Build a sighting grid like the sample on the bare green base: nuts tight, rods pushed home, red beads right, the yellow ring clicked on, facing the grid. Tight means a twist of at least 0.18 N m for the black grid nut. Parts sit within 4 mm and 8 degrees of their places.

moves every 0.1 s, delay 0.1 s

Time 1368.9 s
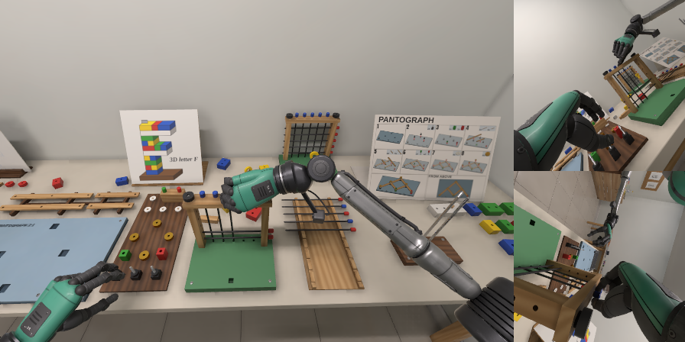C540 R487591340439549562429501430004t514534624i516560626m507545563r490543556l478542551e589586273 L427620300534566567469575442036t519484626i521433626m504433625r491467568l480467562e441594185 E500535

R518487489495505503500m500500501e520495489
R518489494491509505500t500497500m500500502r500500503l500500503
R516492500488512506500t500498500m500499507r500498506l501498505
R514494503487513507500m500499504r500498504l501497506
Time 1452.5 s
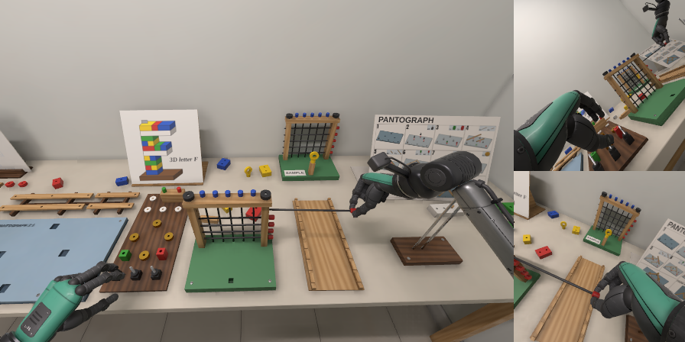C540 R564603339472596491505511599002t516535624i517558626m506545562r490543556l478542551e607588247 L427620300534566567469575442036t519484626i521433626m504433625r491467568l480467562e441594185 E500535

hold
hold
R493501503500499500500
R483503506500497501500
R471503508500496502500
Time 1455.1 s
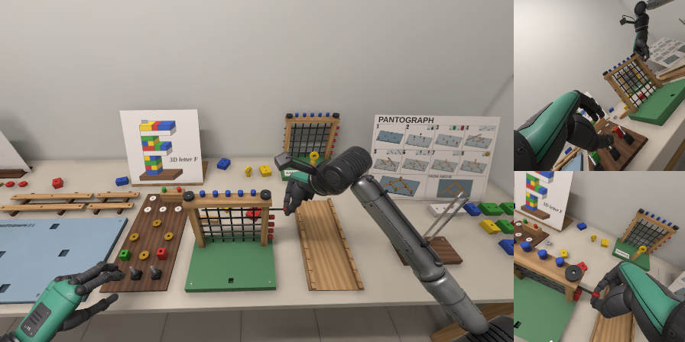C540 R523604341472595489499511599001t516535624i517558626m506545562r490543556l478542551e586594264 L427620300534566567469575442036t519484626i521433626m504433625r491467568l480467562e441594185 E500535

hold
hold
R499500500
hold
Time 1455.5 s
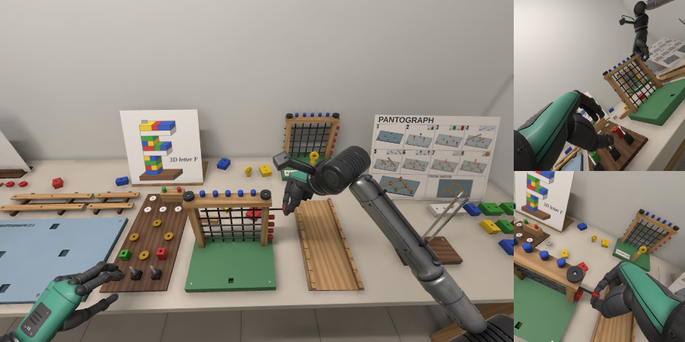C540 R522604341472595489499511599001t516535624i517558626m506545562r490543556l478542551e586594264 L427620300534566567469575442036t519484626i521433626m504433625r491467568l480467562e441594185 E500535

R500500500
hold
hold
R498500500
R497500500
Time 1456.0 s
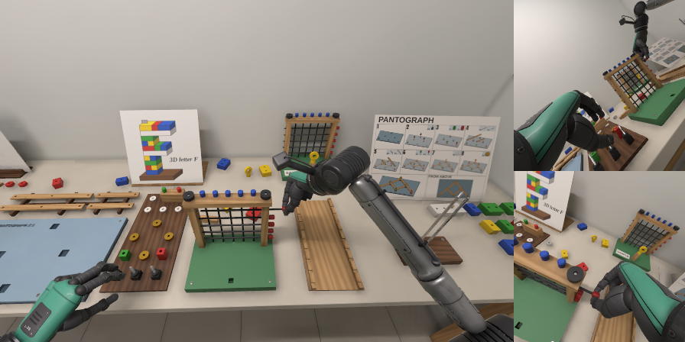C540 R522604341472595489499511599001t516535624i517558626m506545562r490543556l478542551e586594264 L427620300534566567469575442036t519484626i521433626m504433625r491467568l480467562e441594185 E500535

R496500500
R497500499
R496500499
R496499500
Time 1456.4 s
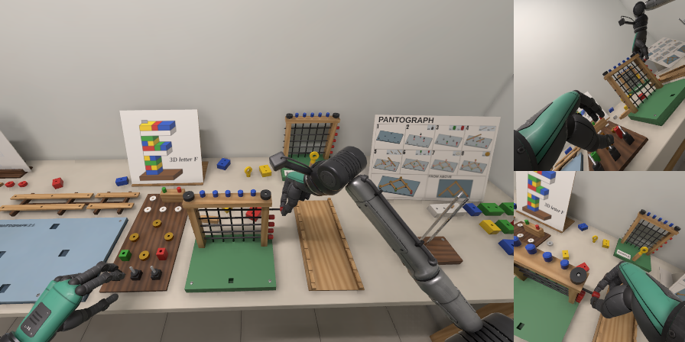C540 R521604341472595489499511599001t516535624i517558626m506545562r490543556l478542551e585594264 L427620300534566567469575442036t519484626i521433626m504433625r491467568l480467562e441594185 E500535

R496499500
R497500500
hold
hold
hold
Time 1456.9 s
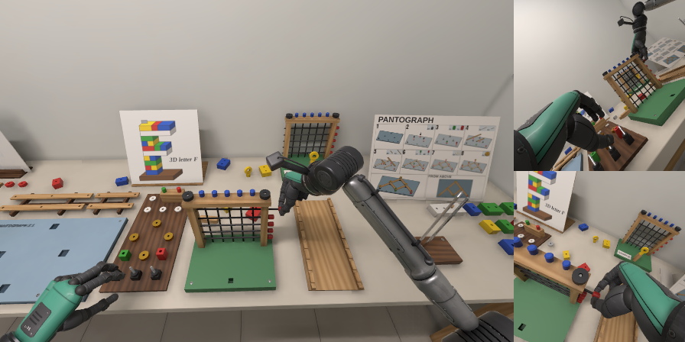C540 R519604341472595489499511599001t516535624i517558626m506545562r490543556l478542551e584594265 L427620300534566567469575442036t519484626i521433626m504433625r491467568l480467562e441595185 E500535

R503500500
R509500500
R513500500
R513499500
hold
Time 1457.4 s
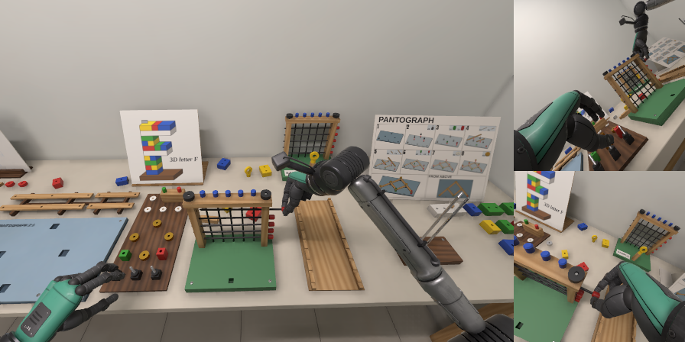C540 R523604341472595489499511599001t516535624i517558626m506545562r490543556l478542551e586594264 L427620300534566567469575442036t519484626i521433626m504433625r491467568l480467562e441595185 E500535

hold
R499500500
hold
Rt500511497i501488496
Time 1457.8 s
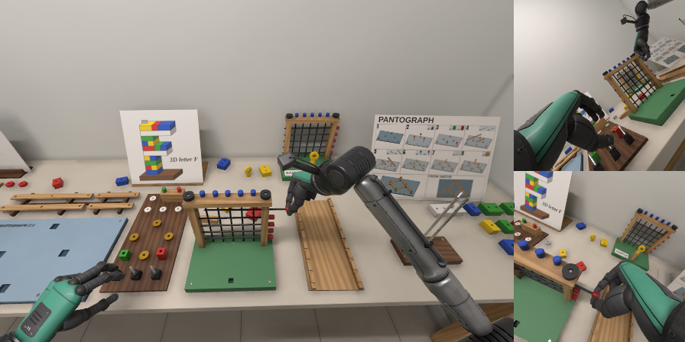C540 R524604341472595489499511599001t516535624i517558626m506545562r490543556l478542551e587594263 L427620300534566567469575442036t519484626i521433626m504433625r491467568l480467562e441594185 E500535

hold
hold
R499500500500499500500
R497500501
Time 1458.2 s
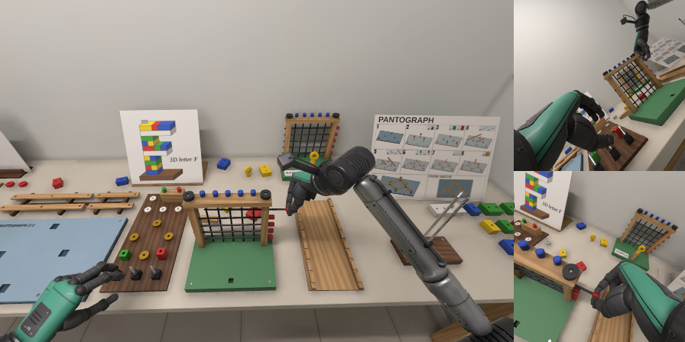C540 R524604341472595489499511599001t515535624i516558626m506545562r490543556l478542551e587594263 L427620300534566567469575442036t519484626i521433626m504433625r491467568l480467562e441594185 E500535

R497500501500499499500
R497499500500499499500
R497500500
R497500500
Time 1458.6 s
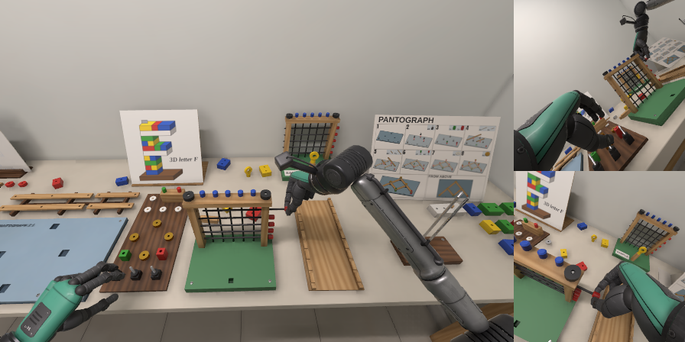C540 R523604341473596488497511599001t515535624i516558626m506545562r490543556l478542551e586594264 L427620300534566567469575442036t519484626i521433626m504433625r491467568l480467562e441594185 E500535

R498500500
hold
hold
hold
